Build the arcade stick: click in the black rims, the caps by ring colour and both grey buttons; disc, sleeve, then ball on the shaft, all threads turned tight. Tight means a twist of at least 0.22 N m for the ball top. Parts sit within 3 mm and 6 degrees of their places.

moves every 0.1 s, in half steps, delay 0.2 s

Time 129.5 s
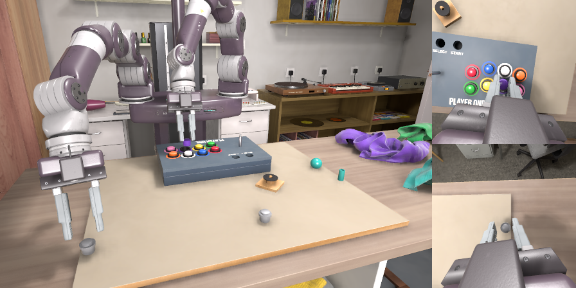C520 R451574341521590461411501455037e434498430 L484563432508593465403500477020e501461496

hold
hold
hold
hold
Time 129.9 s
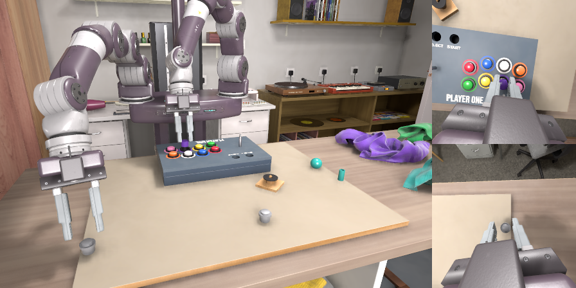C520 R451574341521590461411501455037e434497430 L483564434508593465403500477020e501461496

hold
L500504502
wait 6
R500516504 L502506506
R502532504 L502510506
R502530504 L502512504
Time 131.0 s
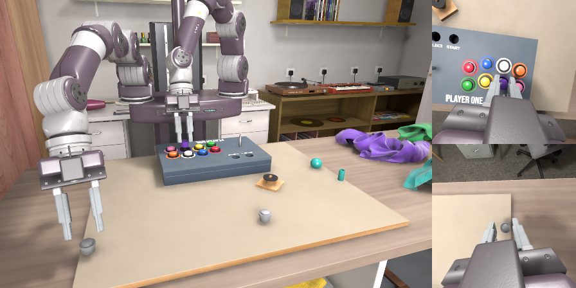C520 R451574341521590461411501455037e434498430 L483565433508593465403500477020e500462496

R500520504 L502514502
R500510504 L502512504
R500502504500500500463 L502508506
L500508506
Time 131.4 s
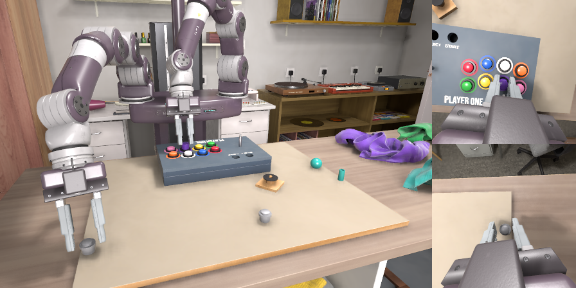C520 R451580342521590461411501455037e435501429 L483567434508593465403500477020e500463495

L498508504
L500508504
L502506504
L502504502
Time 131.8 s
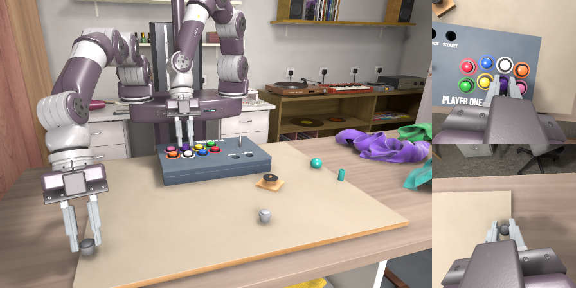C520 R451580341521590461411501455024e435501429 L483568434508593465403500477020e500463495

hold
hold
hold
L500502504500502500510
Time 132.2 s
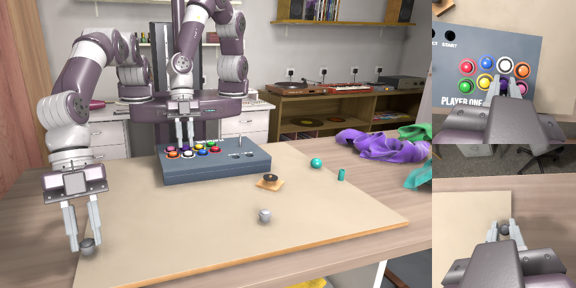C520 R451580341521590461411501455024e435501429 L483568434508593465403500477020e500464494

L500502504500502500506
hold
hold
L502498502
L502488498
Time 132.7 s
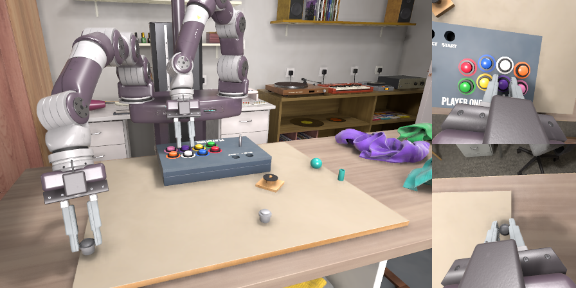C520 R451580341521590461411501455024e435501429 L483568434508594465402500478026e500464494

L502486498
hold
L502500502500498500481
L500504502
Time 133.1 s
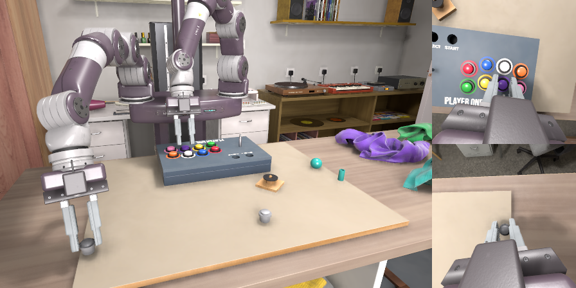C520 R451580341521590461411501455024e435501429 L483566433508593465402500478026e500462495

L500516504498500500500
L502532508
L502534510
L504540510
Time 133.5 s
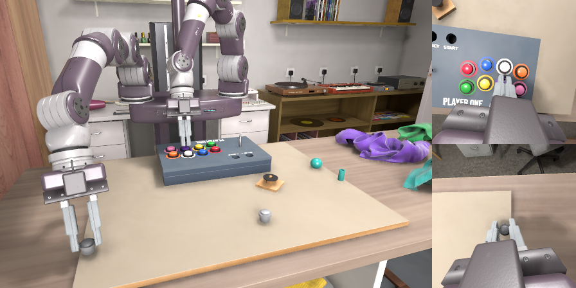C520 R451580342521590461411501455024e435501429 L483567433508593464403499478004e500463495

L504530508
L502506504
R504494508500496500500 L506490496
R510478518498490500500 L514478486500502500500
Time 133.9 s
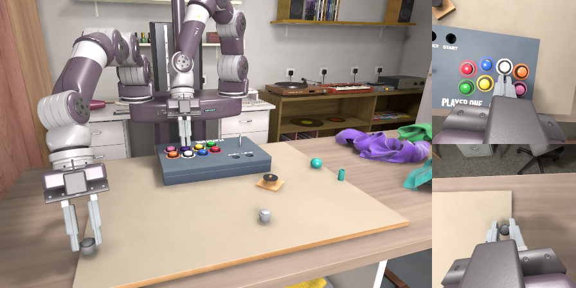C520 R451580341521590461411501455024e435502429 L483567433508593464403500478004e500463495

R527468535498484500500 L527480469498504500500
R544476557500476500500 L541496447498504500500
R558484571502470500500 L552506431496504498533
R566488580502470500500 L558510420496506498500
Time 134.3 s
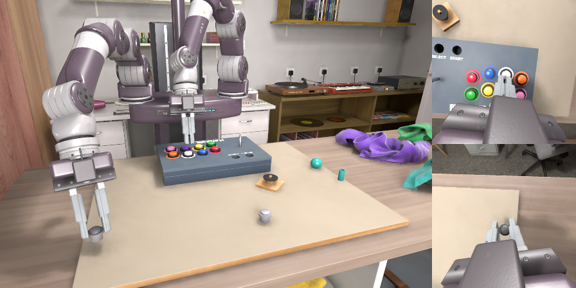C520 R457575348525589462417500444024e436493433 L488564425507593464402500480004e503463491

R568488584502470500500 L560510416494506500500
R570486586502468500500 L562508416494506500500
R570486586502468500500 L562508416494506498500
R570486586502470500500 L560510416494506498500
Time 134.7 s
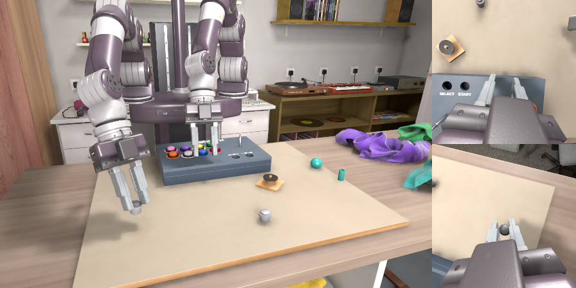C520 R472572365533589469432500427024e441482441 L501566407506592462401499484037e509468480

R570488586502470498500 L560510416494504498500
R568488586502470498500 L562508416494504498500
R568486586502468500500 L562508416494506498500
R570486584500468500500 L560508416494506500500
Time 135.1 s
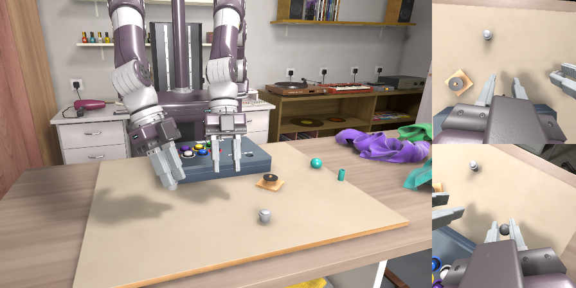C520 R487568383539589478450500414024e447475450 L514568387505591459401500488037e516477469

R570488584500470500500 L556508423494506500500
R570488586502470500500 L548508433494506498500
R570492586502468498500 L537508449494504498500
R568498586502468498500 L525510465
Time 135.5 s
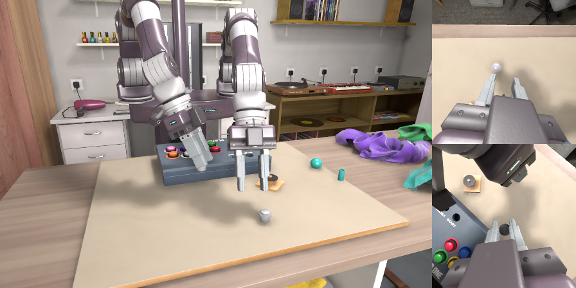C520 R502565401542590487471500404024e453471459 L526570370503590457400500493037e522491459

R564500582502470500500 L514510482496502500500
R558502573502470500500 L506506494
R546506557500472498500 L502502500
R529512537500478498500
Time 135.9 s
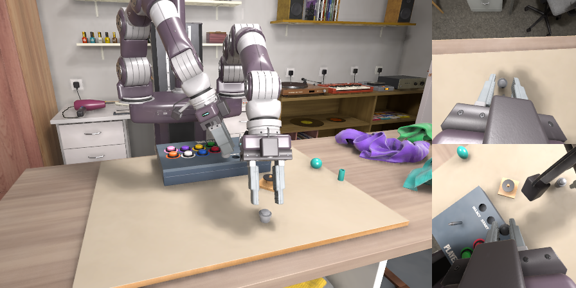C520 R516565418544590498493501400024e459469464 L530571364502589455400500494037e525498456

R515514520502486498500
R506510510
hold
hold
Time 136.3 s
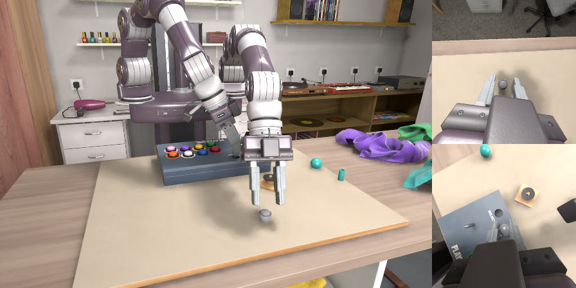C520 R521567423545589503505501400024e461471464 L530571364503589455400500494037e525498456

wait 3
R498502500 L498500504
hold
R498502502
hold
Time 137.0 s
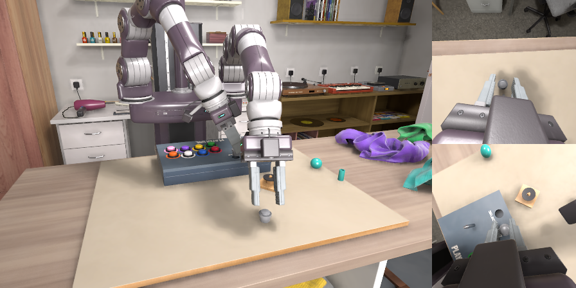C520 R521567422545589503504501400024e461471464 L530571364503589455400500494037e525498456

R498502502
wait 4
R498504504
hold
R498506502
hold
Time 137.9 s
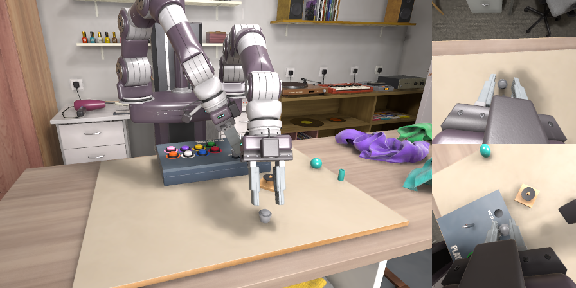C520 R521567423545589503504501400024e461472464 L530571364503589455400500494037e525498456

hold
R500502504
hold
hold
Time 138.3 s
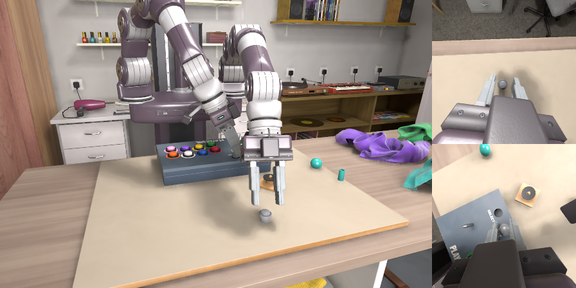C520 R520568422545589503504501400024e461472464 L530571364503589455400500494037e525498456

R498506502 L496518506
R498508502 L496536508
R498508500 L498534506
R500508500 L500522504
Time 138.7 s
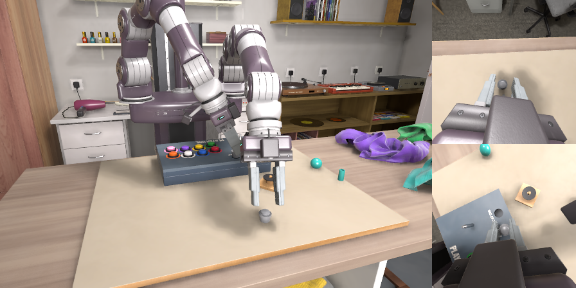C520 R520568423545589503504501400024e461472464 L529574364503589455400500494037e525500456

R498506502
R498506504498500500500 L498504504500500500463
R498506504 L498502504
R498506502
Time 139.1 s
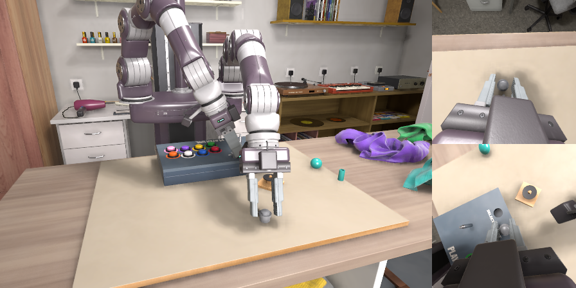C520 R520570423545589503504501400024e462473463 L529578364503589455400500494036e525501455

R498506502
R498508502
hold
hold
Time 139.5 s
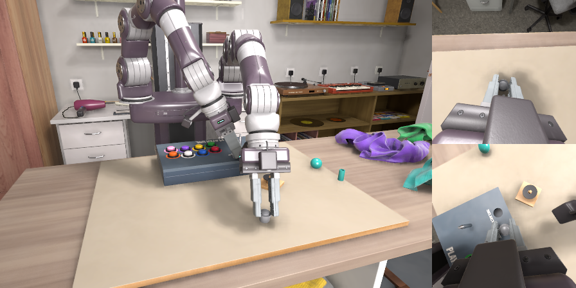C520 R520571423545589503505501400024e462474463 L529578364503589455400500494024e525501455

hold
R498502502500500500510
R498502502500500500504
hold
hold
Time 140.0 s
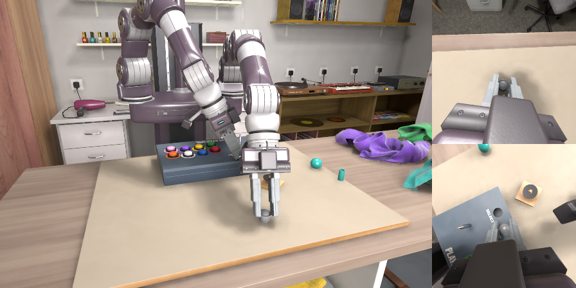C520 R520571423545589503504501400030e462474463 L529578364503589455400500494024e525501455

R500494502
R502480502
R502478502
hold
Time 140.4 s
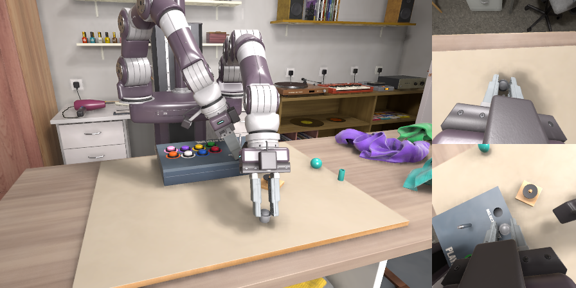C520 R520570423545589503504501400028e461472464 L529578364503589455400500494024e525501455

R500500502500500500479
R500504502
R498514504
R494532506
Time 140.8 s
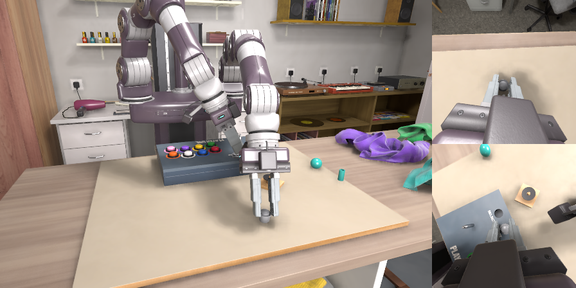C520 R521568422545589503504501400004e461472464 L529578364503589455400500494024e525501455

R494538506
R492546508
R494534506
R496510504
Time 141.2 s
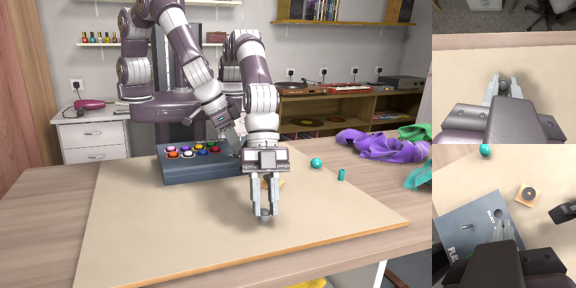C520 R521569423547588501504499400004e461473463 L529578365503589455400500494024e525502455

R490490500502502508500 L500496508500498500500
R476476499502506510500 L499484526500492498500
R454474493502510512500 L497474550500484498500
R428486488502514516500 L496472574500478500500
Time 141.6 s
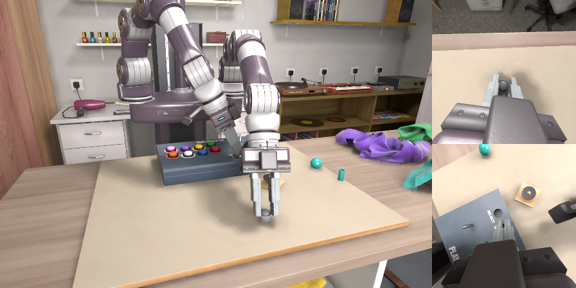C520 R520567422544590502503501400004e460470465 L529578365503589455400500493024e524498457

R409494480503518520540 L496474590500474500500
R397498475503518522540 L499476598502472500500
R393500475503518522523 L499476602502472500500
R391498475503518522500 L497474604502472500500
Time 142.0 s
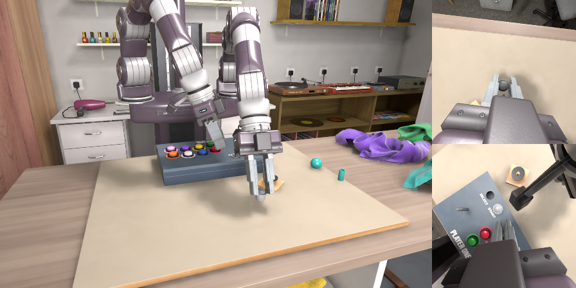C520 R503564418532595500491503400038e454466465 L529572382511589455403500476024e521480467

R391498475503518522500 L497476604502472500500e487446556
R391498475503520524500 L499478606502472500500e489450556
R397500477503520524500 L499484600502472500500
R409500480503518522500 L498492588502472500500
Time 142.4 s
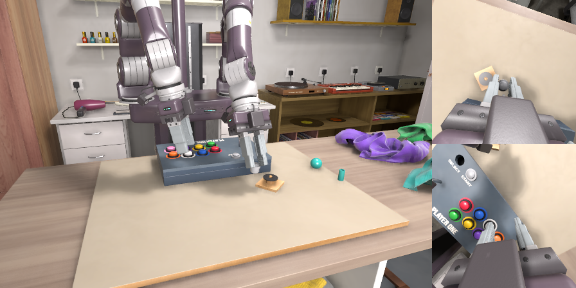C520 R480563413517598499477503403045e447463464 L529566404519589458410499457024e519467482

R430502484503516520500 L500500570502476498500
R452508489502512516500 L499506550502482498500
R472510493500508510500 L501508530502488500500
R488506498500504506500 L500508514500494500500
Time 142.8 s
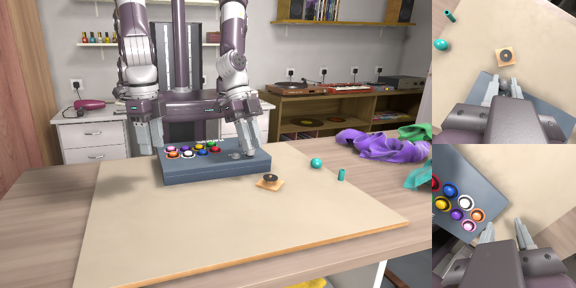C520 R462563409503600501465502406045e443463461 L529564421527589463419500441024e517464491

R496504502
L500502504
hold
hold
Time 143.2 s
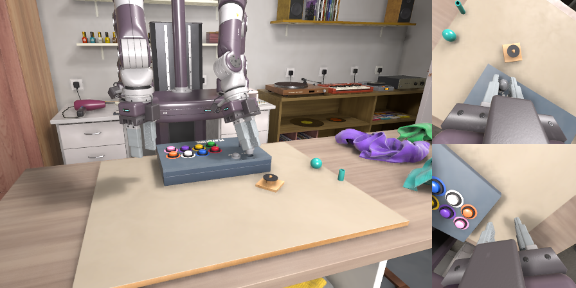C520 R460564408499600501462501407045e443464461 L529565424528589464422500438024e517464492

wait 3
L500504502
hold
L500502502
hold
hold
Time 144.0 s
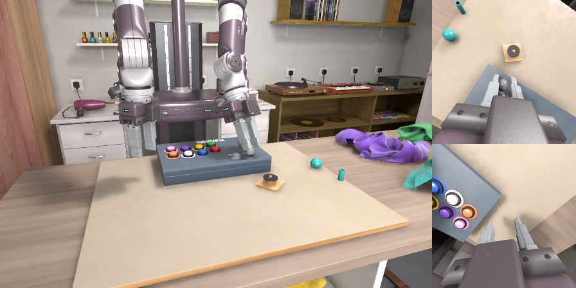C520 R460564408499600501462501407045e443464461 L529565424528589464422500438024e517464492

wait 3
L500504504
L500508504
L500508504
L500508504
hold
hold
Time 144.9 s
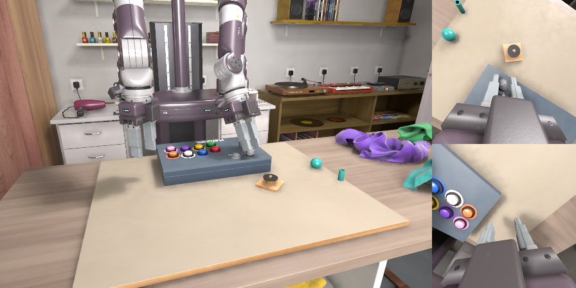C520 R460564408499600501462501407045e443464461 L529566424528589464422500438024e517465491

hold
L498506504
L498510504
L500510502
L500508502
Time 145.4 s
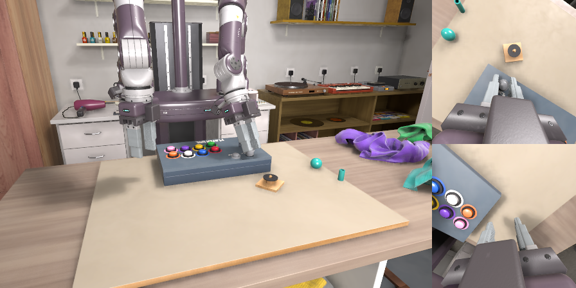C520 R460564408499600501462501407045e443464461 L529567424528589464422500438024e517465491

L500508504
L500508504
L498506504
L498506504
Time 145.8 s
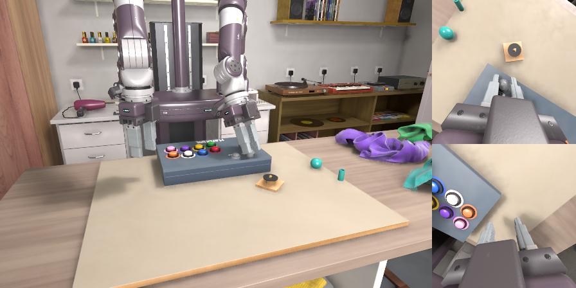C520 R460564408499600501462501407045e443464461 L529568424528589464422500438024e517466490

L498506502
L500506502
L500506502
hold
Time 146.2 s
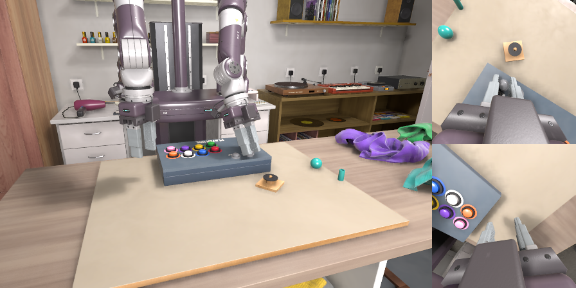C520 R460564408499600501462501407045e443464461 L529569424529589464422500438024e517467490

hold
L500502504500500500510
L500502504500500500504
hold
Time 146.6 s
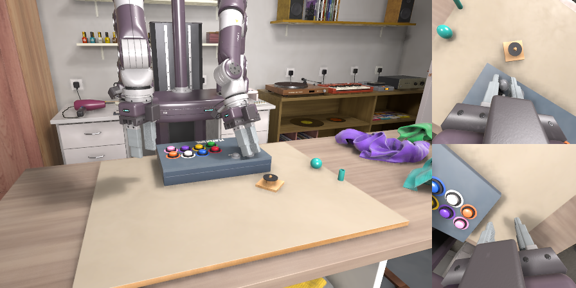C520 R460564408499600501462501407045e443464461 L529570424528589464422500438030e517467490

hold
L500500502
L500488502
L500478502
L500484502
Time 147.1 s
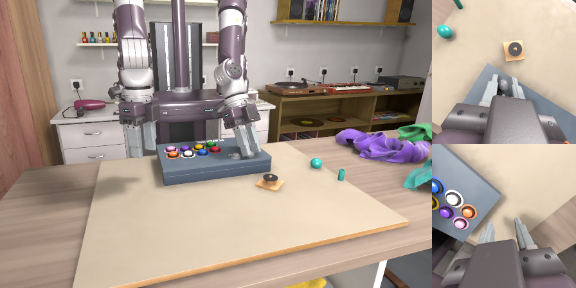C520 R460564408499600501462501407045e443464461 L529569424528589464422500438028e517466490

L500496502500498500479
L500504502
L500510502500500500500
L500522506
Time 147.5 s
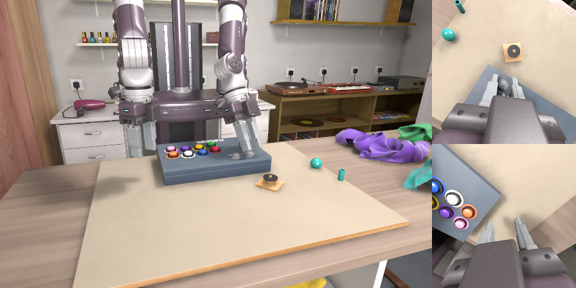C520 R460564408499600501462501407045e443464461 L529566424529589465422500437007e517465491

L500534508
L500538510
L500540510
L500522508
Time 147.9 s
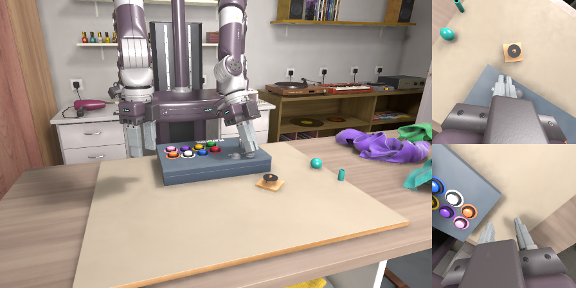C520 R459563408499600501462500407045e443464460 L529567424529588463422499437004e517466491

R500502498 L500500504
L500488504
L500482504500500500532
L498486504
